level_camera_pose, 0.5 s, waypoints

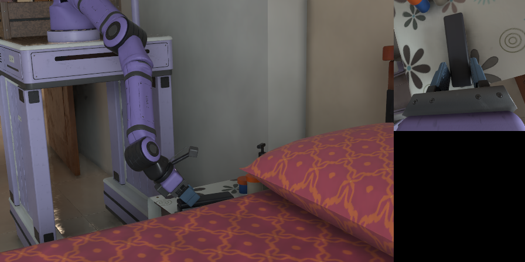R -39 535 1448, 63 73 26, 31 7 -95, 44. Camera 584, -1 23 97, 100 3 0
R490634612563573526531507405044

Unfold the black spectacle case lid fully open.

R489633615564568535513536407040
